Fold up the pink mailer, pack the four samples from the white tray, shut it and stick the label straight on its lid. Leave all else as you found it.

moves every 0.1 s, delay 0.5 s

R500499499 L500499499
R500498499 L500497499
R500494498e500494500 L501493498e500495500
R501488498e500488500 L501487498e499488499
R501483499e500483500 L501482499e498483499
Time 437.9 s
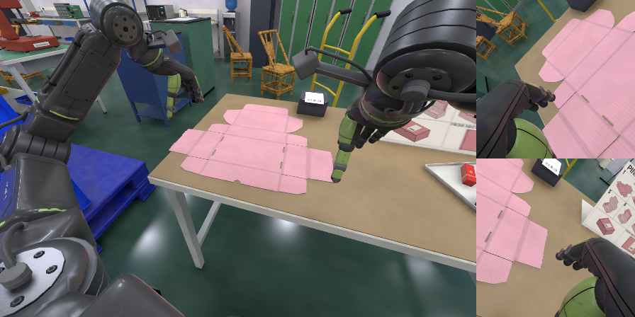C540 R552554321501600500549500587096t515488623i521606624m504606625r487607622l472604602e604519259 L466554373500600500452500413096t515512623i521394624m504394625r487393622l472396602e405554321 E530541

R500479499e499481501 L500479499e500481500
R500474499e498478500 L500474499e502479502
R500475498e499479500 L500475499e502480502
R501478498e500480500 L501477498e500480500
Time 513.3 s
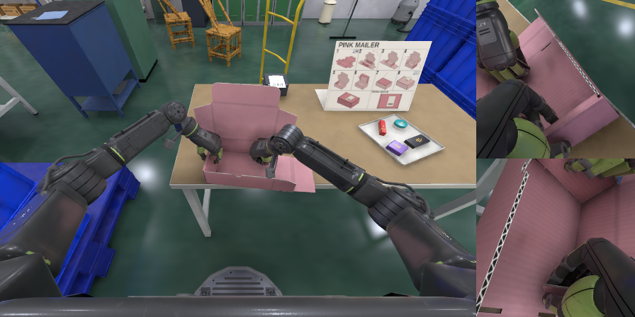C551 R528643361530593521413518546001t516537624i520551622m504555624r488556621l472555609e591597293 L478637358497600501401497514009t516471624i517440624m506453569r490458558l479459553e416585302 E500552

L498506501502500516500i503528487
L496506501502500512500t506461481m500501498r500499499
Lt506460480i503528487m500501498
Lt507460479i504525488l500500499
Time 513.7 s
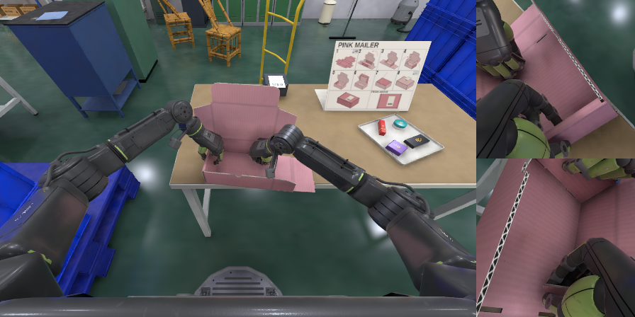C551 R528643362530593521413518546001t516538624i520552623m504555624r488556621l472555609e591598293 L478637358484599502402483511009t515470624i518439624m506453567r490458557l478458552e417583304 E500552

L500503500500500503500t506462479i504523489m500500499
hold
hold
L500503500
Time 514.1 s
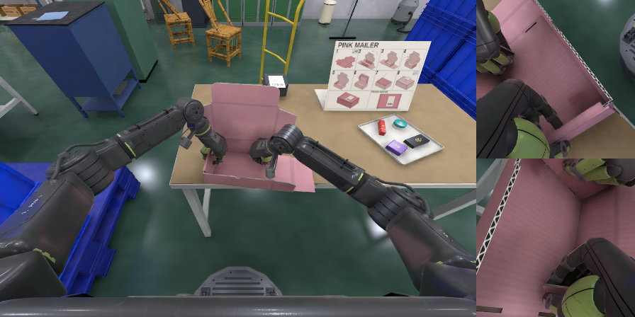C551 R528643362530593521413518546001t516537624i520551622m504555624r488556621l472555609e591598293 L477638359469595504406469511000t516466623i517447621m506455564r490457557l478458552e421581307 E500552

hold
hold
hold
hold
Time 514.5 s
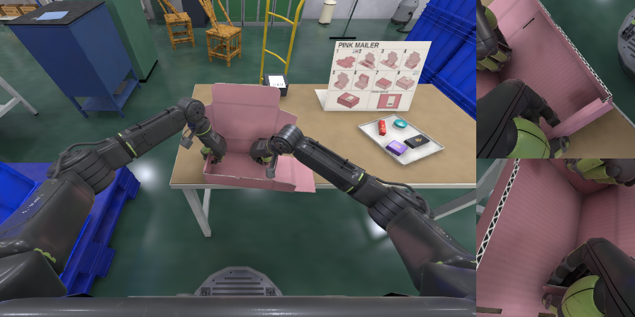C551 R528643362530593521413518546001t516537624i520551622m504555624r488556621l472555609e591598293 L477638359467594504406467511000t516465623i517447622m506455563r490457556l478458551e422581307 E500552

hold
L500502500500500498500
L499501500499500492500t506461478
L498501500499500488500
L497501501499500487500
L497500501498500486500
L496501501498500485500t506461478i504520488m500502500
L495501501498499485500i503519489m500502500
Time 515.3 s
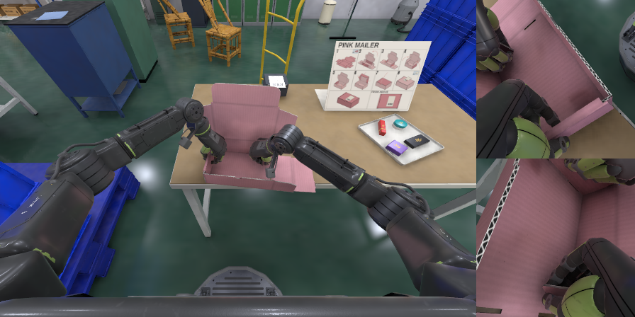C551 R528643362530593521413518546001t516537624i520551622m504555624r488556621l472555609e591598293 L477638359471596503405471511000t517465623i517447622m506454563r490457556l478458551e421581307 E500552

L494502501498499486500i503517490m500502500
L495503501498499490500i503516491m500502500
L495504501498498494500t506458477m500502500
Lm500503500
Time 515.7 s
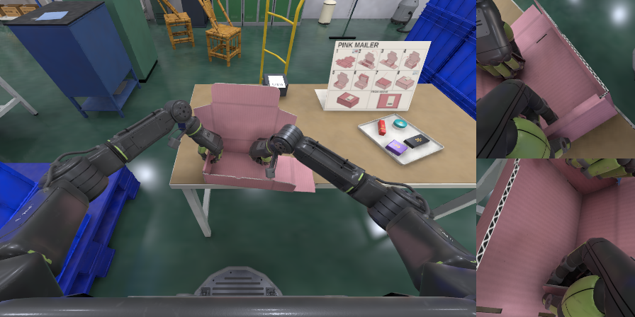C551 R528643362530593521413518546001t516537624i520551622m504555624r488556621l472555609e591598293 L477637359489599501401489513002t517468624i518450622m506451565r490457556l478458551e417584303 E500552

Lm500503500
Lt506457476
Lt506460479i503514493
L496506501498499501500t506462481i502511495m500502500
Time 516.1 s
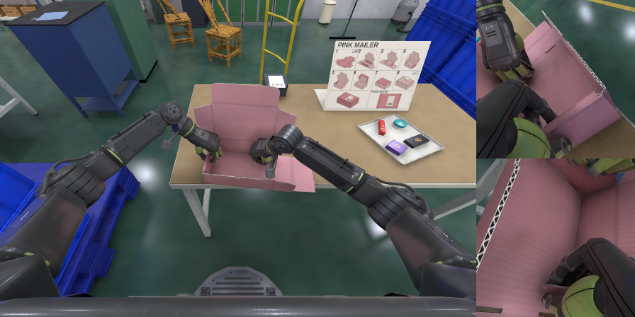C551 R528643362530593521413518546001t516537624i520551622m504555624r488556621l472555609e591598293 L477637359502600501401502513004t517469624i518451621m506449567r490457556l478458551e415586301 E500552

L496508501499499505500t505464483i501508496
L496511501499498508500t505466484i501507496
L496514500499498509500t504468485
L496514500500499508500t504471486e503497504
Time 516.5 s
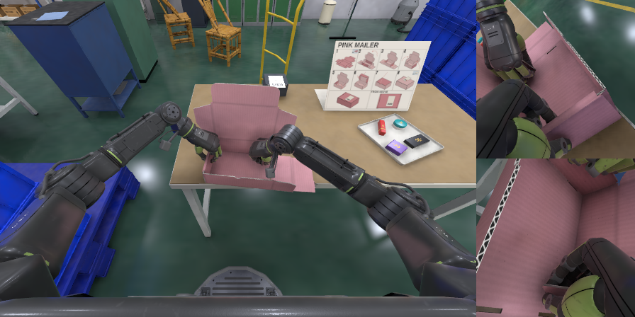C551 R528643362530593521413518546001t516537624i520551622m504555624r488556621l472555609e591598293 L477637359503600501401503513004t517469624i518451622m506449567r490457556l478458551e415587301 E500552

L496515500499499507500t501475489i504517491m500503500
Lt500476490
Li503517492
Lt501476491i503516493m500502499
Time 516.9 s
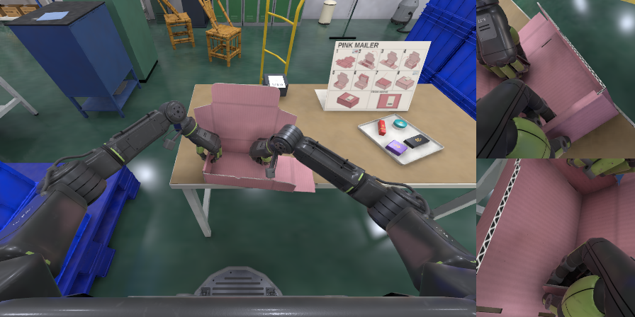C551 R528643362530593521413518546001t516537624i520551622m504555624r488556621l472555609e591598294 L477637359493600502401493512003t518466623i517447622m506449567r490456555l478458551e416585302 E500552

hold
hold
hold
R504511496 L495509499
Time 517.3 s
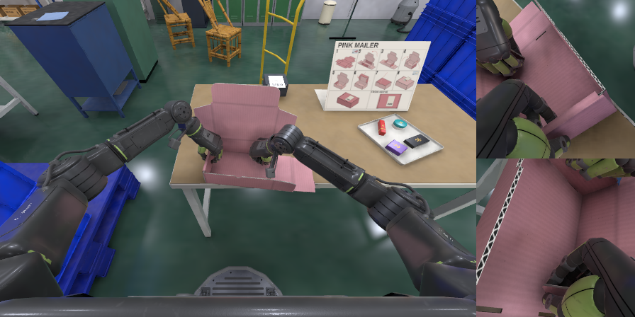C551 R528643362530593522413518546001t516537624i520552622m504555624r488556621l472555609e591598294 L476638359486599503402485512001t517465623i517447622m506451567r490456555l478458550e417583304 E500552

R504508496 L495505499
R503508496498499498500 L495505497499499501500
R503508496498498498500 L495505495499498501500
R503508495499496498500 L495505490499496500500
R502508495499495499500 L495505486499495500500
R502508495499495499500 L496505485499494500500
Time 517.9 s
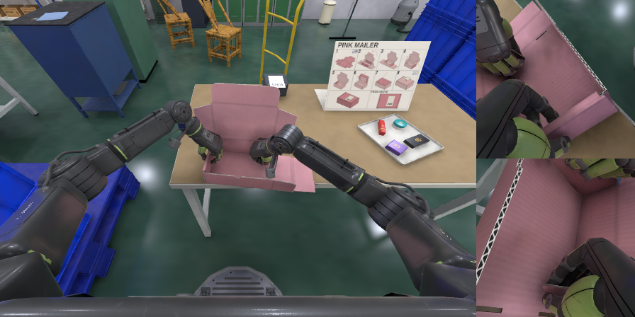C551 R528643361530593521413518546001t516538624i520552623m504555624r488556621l472555609e591597293 L476638359485599503402485511001t518466623i519447622m506452567r490456555l478458550e417583304 E500552

R503508496499495498500 L497505486499494500500
R503508497499496498500 L497505488498496500500
R504508498499497498500 L497505491499497500500
L498505493
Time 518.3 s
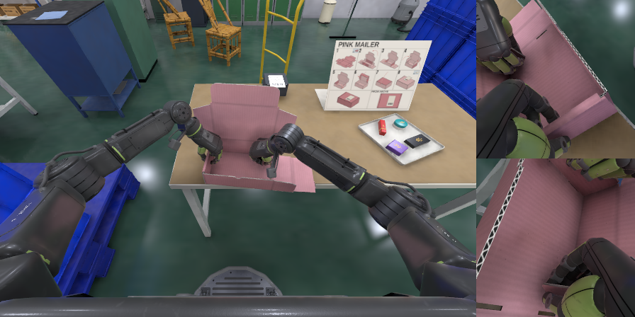C551 R528642360530593522411518542001t516538624i520553623m504555624r488556621l472555609e592597292 L476638357485599502402484508001t517465623i519447622m506452568r490456556l478458551e413584301 E500552

hold
R505508498499500499500
hold
Rt500513495i500497499m500499500 Lt502472487i502520489
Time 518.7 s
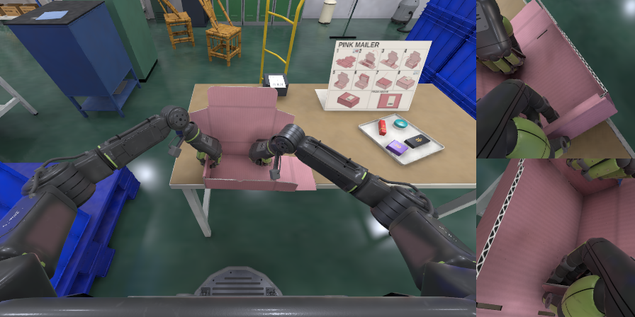C551 R527642360528593524409518537001t516538624i520553623m504555624r488556621l472555609e592597293 L476638353484599501401484501001t517465624i519447622m506452568r490456556l478458551e411584299 E500552

Rt502525488i500491496m500495498r500499500l500499500 Lt504465481i504526484
Rt502524489i500490496r500498499 L498505497t502472487i502521488
Rt500508498i500496499m500500499r500499500 L498505497499500500500t501490497i502507497m500500499
R504508498t500497500i500501500m500505501r500502500l500502500 Lt500501500i501499500m500500501
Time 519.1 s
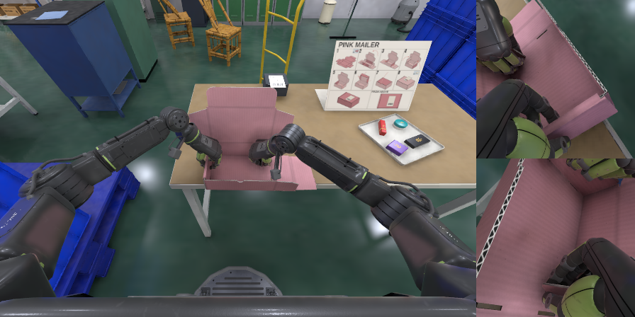C551 R527642360528593524408518535001t516538624i520553623m504555624r488556621l472555609e593596293 L476638352484599501401484500001t517465624i519447622m506452568r490456556l478458551e410585299 E500552

Rt499495500i499503500m500507501r500505501l500504500 Lt500503500i500496501m500500501
Rt500494500i500506501m500508502r500507500l500506500 Lt500505500i500495501m500501500
Rt499493501i500511503m500507502r500507501l500508500 Lt500510500i499486502m500503503r500500504l501501504
Rt499493501i501514504r500505501l500508500 Lt499509500i498487502r500503508l500501503
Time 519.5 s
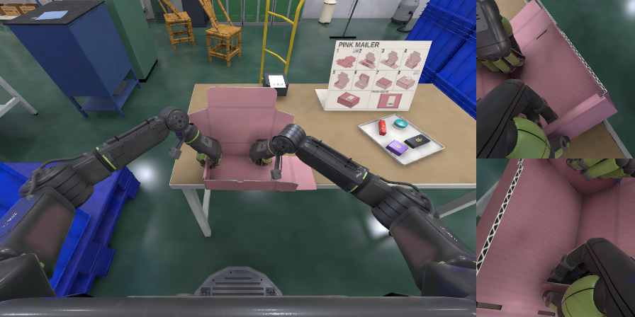C551 R527642360527593524408518535000t517540623i521553623m504552622r488555620l472554609e593596293 L476638352484599501401484500001t517465623i518447622m506452567r490456556l478458551e410585299 E500552

Rt498494501i501517505m500503501r500503501l499505500 Lt498505501i497491502m500504506r500503511l501502506
R503505499t498495500i501519505m500503501r500502500l499507500 L497504499i498496501m501503505r500502509l500501503
R502498500i502520505r500502500l499506500 L497498499499499499500m501503505r500501508
R501489500t499498499i502523504m500503500r500503500l500507500 L496490499498498498500i499499500r499501508l500500502
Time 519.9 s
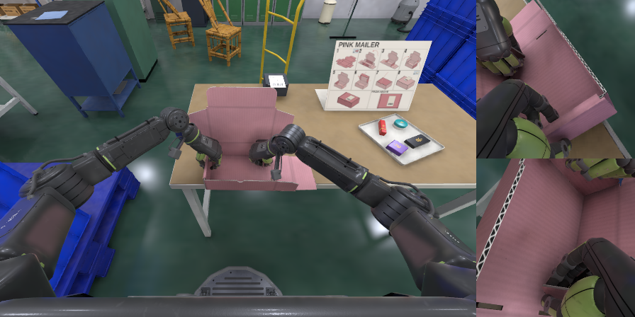C551 R527643360528593524408518535009t517533624i520554622m504560624r488561621l473559609e592597293 L476638352485599501401485500008t517470624i518442623m506452568r490456555l478458551e410585299 E500552

R500478500t500501500i502520502r500502500l500503500 L497478499499498497500m500500501r499500509
R500467499i500507500m500502500r500502500l500500501 L499468498500498496500t500501500i499499500r500500501
R500463498i499492499l500499500 L500465497500498496500i500499500m499499498l501500502
R501465497t501503499i499495499 L503467498500498496500t500503500i500498500r501501497
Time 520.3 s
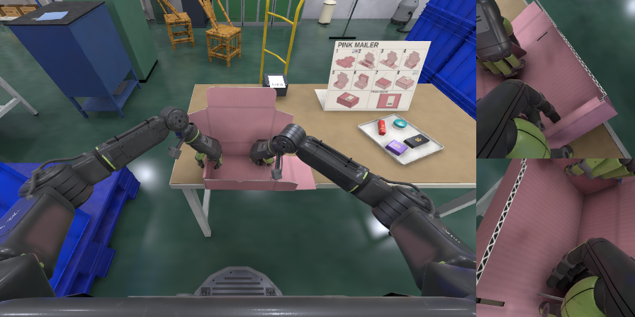C551 R528642360528593524408519535021t515525625i520558623m504565625r488565622l473567609e592596293 L476637352485599501401485500019t515477625i516430625m506456574r490459562l478460556e410585299 E500552

R502470498499500501500t501502499i499497499m500501500r500501500 L518480499500498496500i500498500r500500498
R504477498498500502500t500497500i500500499m500504500r500504500l500503500 L533494499500498496500t500504500i500496500r500500498e517500511
R507486495497500503500t500494501i500499500m500505500r500505500l500505500 L540501499500499497500
R511493493496501505500t500491501i500501500m500507500r500507500l500507500 L537504499500499497500t500505500i500495500
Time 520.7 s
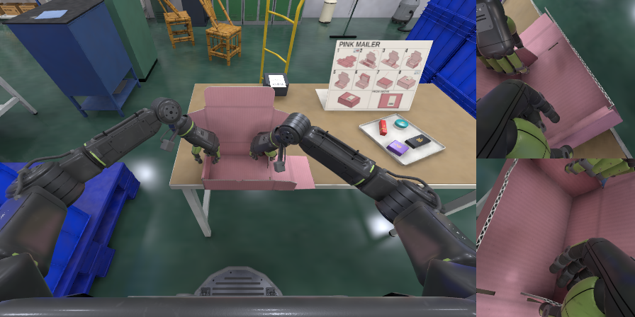C551 R528632359529593523408520535034t514525625i522580627m504567625r488568622l472572609e594593294 L475627351490599500401490497019t515477625i515429625m507457576r490460569l478461558e407582297 E500552

R512497492495501507500t500494500i500502500 L526510498
R512497491495501507500t500495500i500503500m500505500r500505500l500504500 L513515498501499499500t500505500i500496500
R512497491495501506500t500496500i500503500m500504500r500504500l500503500 L504518499i500496500
R512498491495500506500t500495500i500504500m500505500r500504500l500504500 L500519499500500499500t501504500i500495500
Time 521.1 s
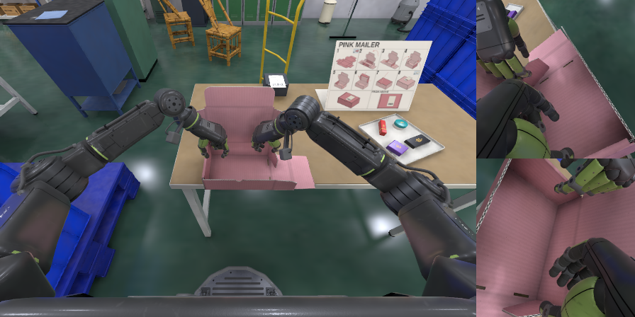C551 R529620358527594522408518535032t515525624i521574625m504570625r488570622l473573609e595589297 L485620351496600500400496494024t515481625i515426625m506457575r490460567l479461559e409580300 E500552

R511498492494500507500t500496500i500504500m500504500r500504500l500504500 L499520499t501504500i500496500
R512498492494501507500t500496500i500505500m500504500r500504500l500504500 L499519499t500505500i500496500
R512498492495501507500t500496500i500504500m500504500r500504500 L500519499t500505500i500496500
R512499491495501507500t500495500i500505500m500504500r500504500l500504500 L500519499t500505500i500495500
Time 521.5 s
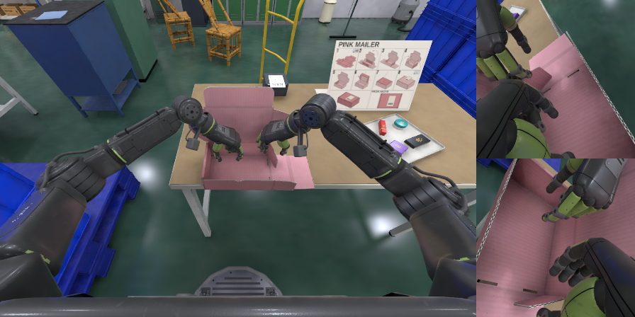C551 R535619354517598513407511535045t515517625i521577625m504577625r488578622l473580609e601588292 L495627351498600500400498493033t515486625i515420625m506457575r490460566l479461559e416584302 E500552

R510499492496501505500i500503500r500503500 L500520499
R507498494497500504500 L500520499
R503498497498500502500l500501500 L499517499
R501499499 L498513499
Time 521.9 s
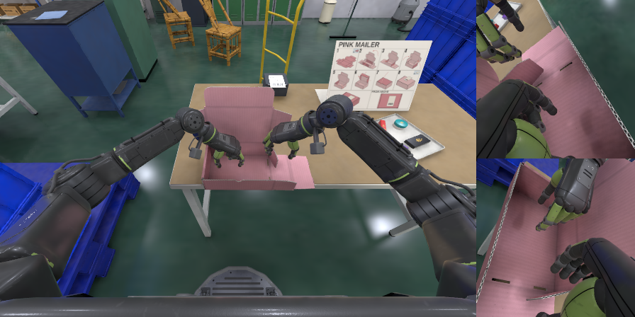C551 R539619351508600506407505535054t515512625i521582625m504582625r487582622l473584609e605588288 L495635351498600499400498493040t515491625i515416625m506457575r490460566l479461559e417587300 E500552

L498511499
hold
L497511499i499498500
Lt499499500
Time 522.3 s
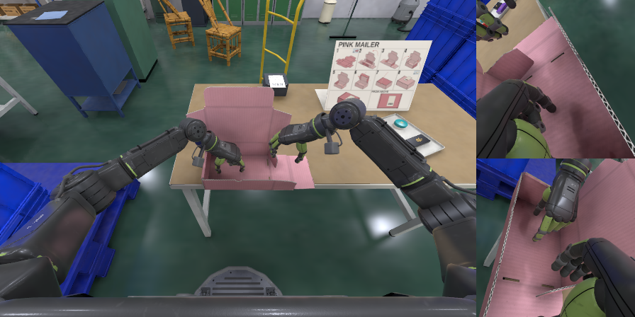C551 R543618348500600501407500536062t514508625i521585625m504585625r487586622l473588609e609589284 L495643351499600499400499493045t515495625i515412625m506457575r490460566l479461559e419591299 E500552

Li499497500
hold
Ri500501500
Rt500495500i498506501m500488496r500494499l500498501 Lt498499500i498496500
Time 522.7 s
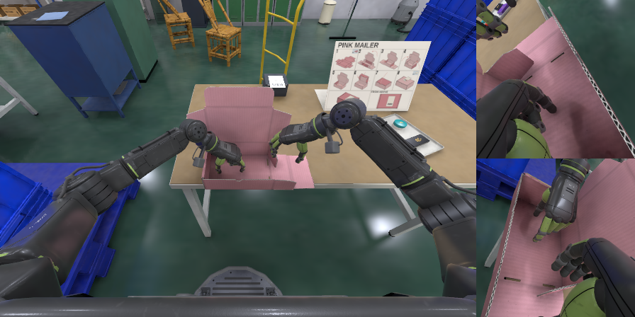C551 R543619349500600500407500536062t515508625i521585625m504585625r487586622l473588609e609589285 L496643352500600500400500493046t516496625i516413625m506457575r490460566l479461559e420592300 E500552

Rt500488500i496514500m501470481r501473489l502482501
Rt501483499i495517499m502464463r502457466l506457487
Rt501485498i496513497m502474461r502464451l506454463
Ri498507498m501488473r501484462l503473453 Li499496500
Rt500496499r501497482 Li499495500
Rm500498493l500502488
Rm500500495r500500498l501499497 Lt498499500
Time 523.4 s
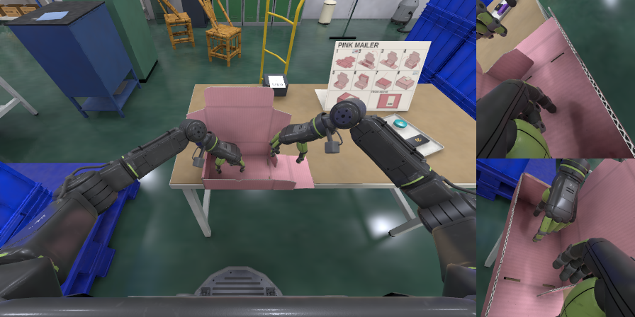C551 R543619349500600500407500536063t514503625i519593626m504570619r488575619l473583610e609589285 L496643352500600500400500494046t515495624i515413625m506457575r490460566l479461559e420592300 E500552

Rr500501496l500500497
Rl500500498
Rr500500498 Li498494499
Rr500500499l500500499 Lt498499499
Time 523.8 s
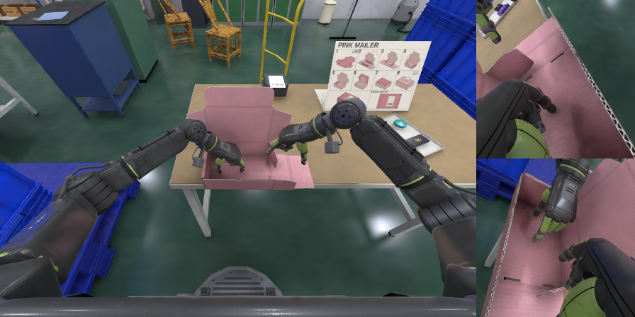C551 R543618349500600500407500536072t515488623i516606623m506543578r490540570l478539563e609589285 L495643352500600500400500494046t515495624i515413626m506457575r490460566l479461559e419592300 E500552

hold
R502501502500500501500
R511506508501500504500 Lt498499500
R522511515503499507500 Li499496500
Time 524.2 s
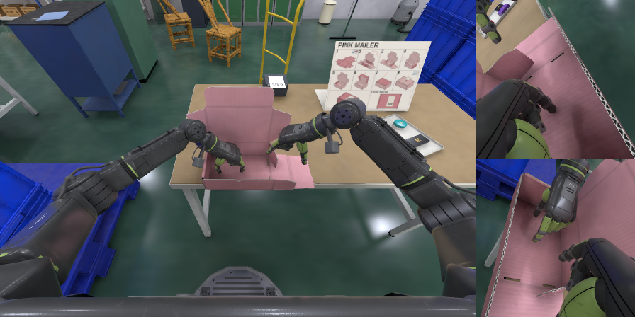C551 R543619349500600500407500536072t515488623i516606623m506543574r490540567l479539560e609589285 L495643352500600500400500494045t515495624i515412626m506457575r490460566l479461559e419592300 E500552

R531517520504499510500
R532523522504499511500 Lt498499501i500496500
R521530514503500507500 Lt499499501
R504532504501501503500 Lt499499501
R487523493500504500500 Lt499499501
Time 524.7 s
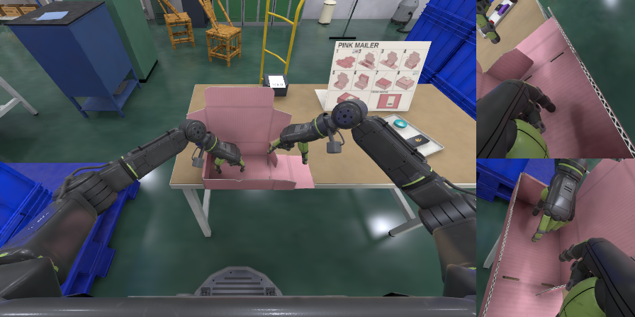C551 R545620350498600501407497536072t515488623i516606623m506543574r490540566l478539559e610589284 L495644352500600500400500494046t515495623i514410625m506457575r490460566l479461559e420592300 E500552

R475512487500508499500 Lt500499501
R471505487500513499500
R469501491500516500500
R470499496500518500500 Lt499495500i500504500m500500499
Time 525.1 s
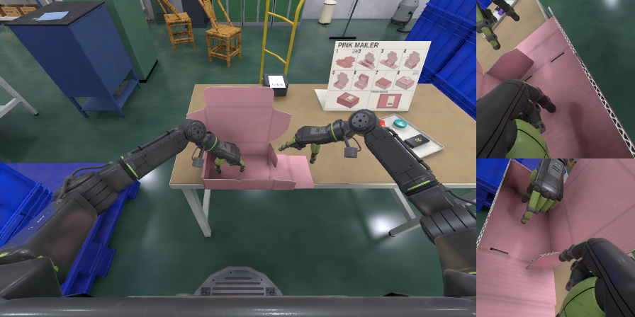C551 R556630358484599506407483534072t515488623i516606623m506543574r490540566l478539559e610593280 L495643352500600500400500493046t515495624i515411625m506457575r490460566l479461559e419592300 E500552

R471500500500518500500 Lt500487500i501514500m501500497r500500497l500500498
R473500504500518500500 Lt500478498i501523498
R475500508500519500500 Lt500477498m500500497r500500497l501500497
R478500511500519500500 Lt500482498i501516499m500500497r500500497
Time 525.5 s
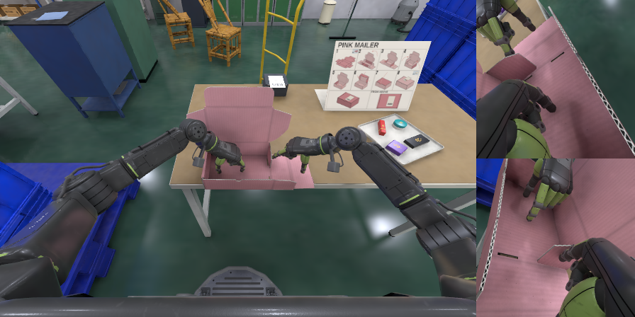C551 R546637354485599508414483547072t515488623i515606624m506543574r490540566l478539559e609598275 L495643352499600500400499493046t516495625i515411625m506457575r490460566l479461559e419592300 E500552

R482499512500517500500 Lt500493500i501501501m500500497r500500497l501500498
R491499508500510500500 Lt499498500i500493501m500500497r500500497l500500498
R499496502501502500500 Lt499503501i500491502m500500497r500500497l500500498
R505481497501495499500i499504498 Lt499505500i500489501m500500497r500499498l500500498
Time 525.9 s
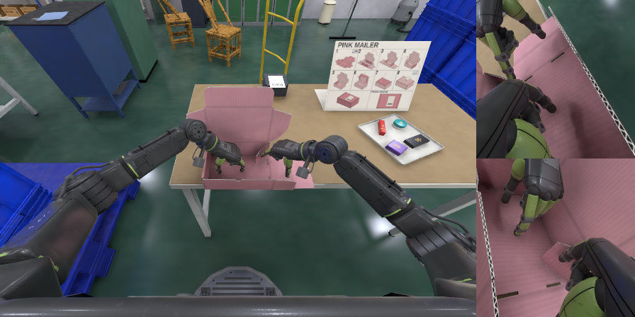C551 R534637355488599512430483569072t515488623i515605624m506543574r490540566l478539559e603604276 L495643352499600500400499493037t516490625i515420625m507457572r490460564l479460558e419592300 E500552

R510466493500492499500 Lt499507500i500488501m500499498l500499499
R515463487498494499500 Lt499508500i499487501m500500501r499498500l500499500
R520468481496498498500i500501500 Li499486501m500500503r499499502l500500502
R527480475493506496500i500500501 Lt498508501i499485501r500500503
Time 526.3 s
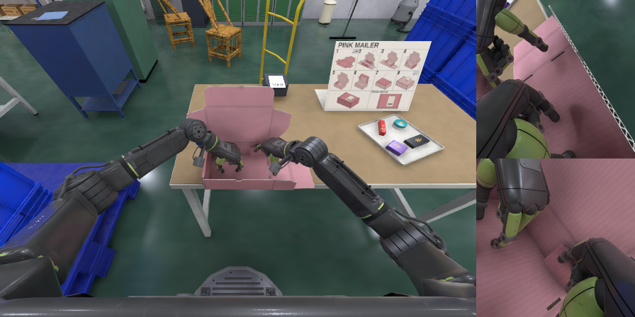C551 R528637358490598514445483581071t515488623i516603625m506543574r490540566l478539559e597608277 L495643352499600500400499493026t516483624i516428624m506457568r490460560l479460555e420592300 E500552

R531491470492512495500i500499501 Lt498509501m500500503r500500503l500501502
R531497462492511494500 Lt499509501r500500502l501501502
R527500457492508495500 Lm500500502r500500502
R519503452494503496500 Lm500500502
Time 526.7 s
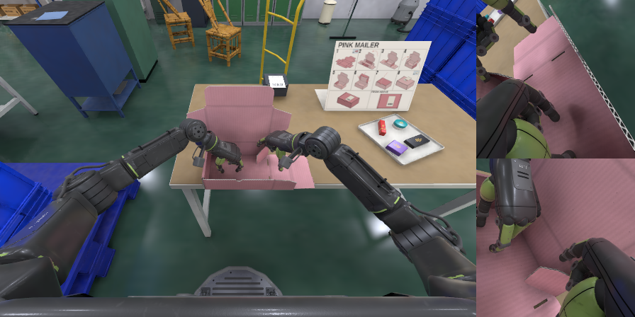C551 R532625355490599513438483577072t515488623i515606623m506543574r490540566l478539559e602602278 L495643352499600500400499493027t517484624i516428624m506456566r490459559l479460553e420592300 E500552

R512507449496497497500 Li500490500l500500501
R508511451497495499500 Lr500500501
R506518458498495499500 Lt499508500m500500501l500500501
R503528476
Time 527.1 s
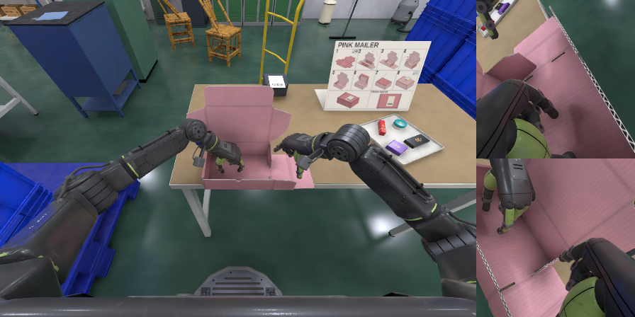C551 R545620342497600504448495585072t515488623i515606624m506543574r490540566l478539559e612597272 L496643352499600500400499493031t516485624i515422625m506456570r490459562l478461556e420592300 E500552

R501533496
R501521516498503499500
R500505529497506499500
R493497533496509498500
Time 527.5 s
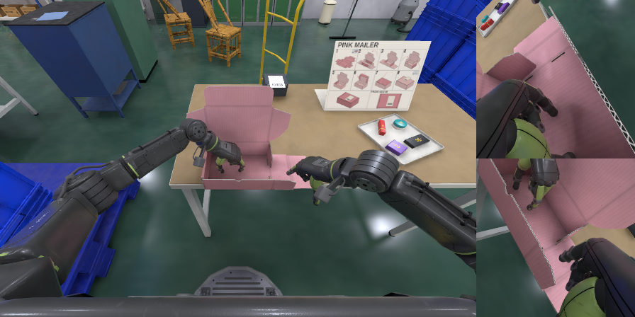C551 R551623320501600498447502585072t515488623i515606624m506543574r490540566l478539559e623590257 L496643352499600500400499493034t516486624i515417625m506456572r490459564l479461558e420592300 E500552

R485496530496510498500
R477495525496511498500
R472495519496511497500
R468496513496510498500i500503499
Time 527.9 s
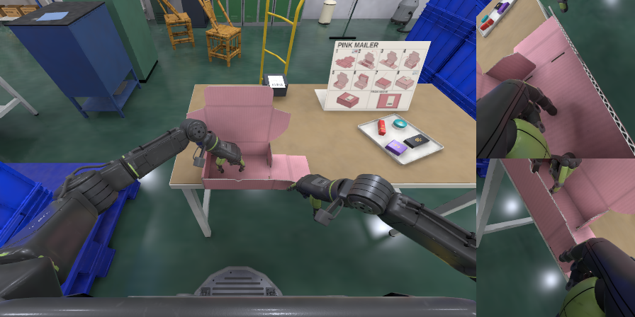C551 R553634317502600497447504584072t515488623i515606624m506543574r490540566l478539559e624591251 L495643352499600500400499493034t515486624i515417625m506456572r490459564l479461558e419592300 E500552

R467497507497507499500
R468498499499503499500
R471499493i501502499
R476500488500500500500
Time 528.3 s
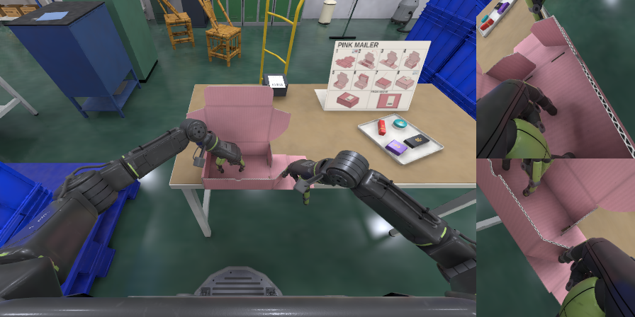C551 R548633329504599490460511591071t515488623i515604624m506543574r490540566l478539559e612601265 L496643352499600500400499493034t516486624i515417625m506456572r490459564l479461558e419592300 E500552

R480500485
R484500481
R488500481
R494500488i501504498
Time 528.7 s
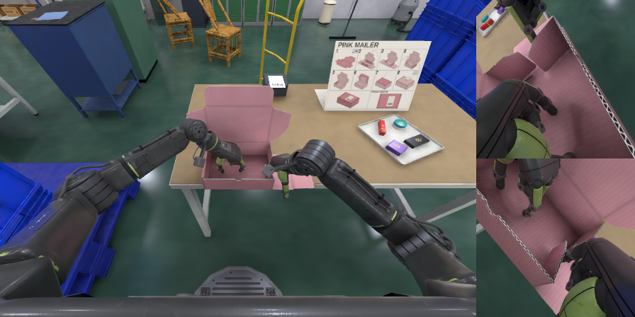C551 R534632332505599485470516594072t515488623i515606624m506543574r490540566l478539559e598607276 L496643352499600500400499493034t516486624i516417625m506456572r490459564l479461558e420592300 E500552

R498497497i501504499
R502486505
R507475510t500501501i502501500
R515475510504501501500i501499500
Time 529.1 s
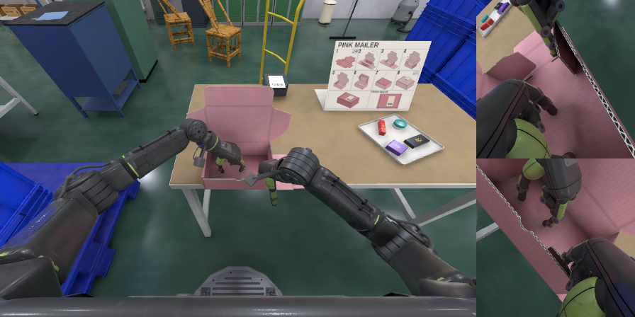C551 R525632325504599485470515594071t515488623i515604624m506543574r490540566l478539559e592611277 L496643352499600500400499493034t516486624i516417625m506456572r490459564l479461558e420592300 E500552

R524482506507503501500t500503501i500499501
R531493500510505502500t500515504i499488504m500500499r500500499l501501499
R535503494512507503500t500504501i499493502m501500500r500499500l501500500
R536509491514507503500t500505501i499490502m500500499r500500499e542490450
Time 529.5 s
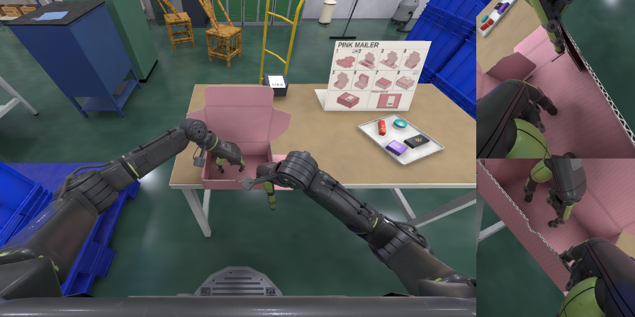C551 R525629324504599485471516594073t515488623i515607623m506543574r490540566l478539559e591610278 L496643352499600500400499493034t516486624i516417625m506456572r490459564l479461558e420592300 E500552

R535513490514507504500t500499499i500499499m500500501r500500501l500500501
R533519488515507504500t500507502i500497501m500500499r500501499l500501500
R531526486516507504500t500519502i500486501m500500497r500500497l500500498
R529532484516507505500t500499499i500505498m500500501r500500501l500500501
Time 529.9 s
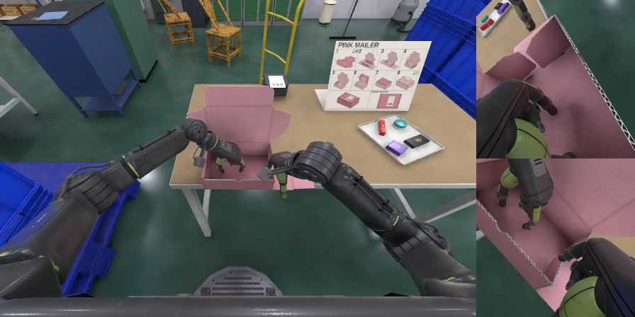C551 R534622327502600495474506596066t515493624i516604624m506543574r490540566l479539559e600607275 L496643352499600500400499493034t516486624i516417625m506456572r490459564l479461558e420592300 E500552

R525535484515507505500i500508497m500500502r500500501l500500501
R520531485512505504500t500490497i500510497
R515524488509504503500t500497499i500502499
R508513494505502501500t500513501i500486501m500500498r500500499l500500498e493501478
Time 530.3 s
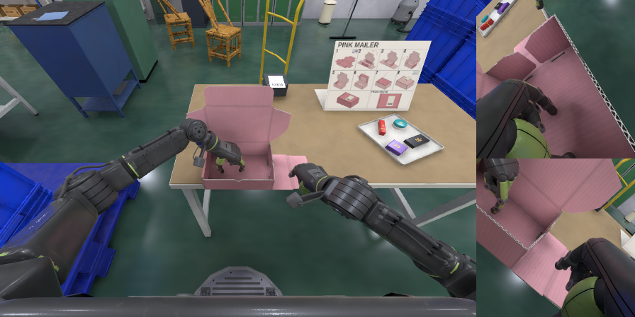C551 R549628324497599516485484597055t515498626i515592628m506543574r490540566l479539559e617601250 L496643352499600500400499493034t516486624i516417625m506456572r490459564l479461558e419592300 E500552

Rt500502500i500497500m500500499r500500501l501500500e498500494
Rt500511500i500489500m500500498r500500499l501500499
R499500501t500494499i500507499m500500501r500500501l500500501
R499502501
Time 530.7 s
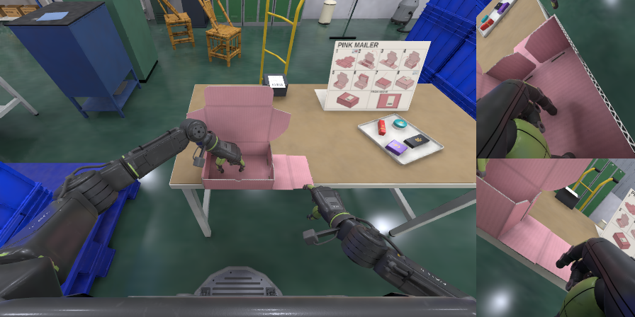C551 R560641318491592537495462592055t515499625i515595625m506543574r490540566l479539560e620595225 L495643352499600500400499493034t515486624i515417625m506456572r490459564l479461558e419592300 E500552

R498512501
R498521502i500503500
R498524502
R498522504e489513499
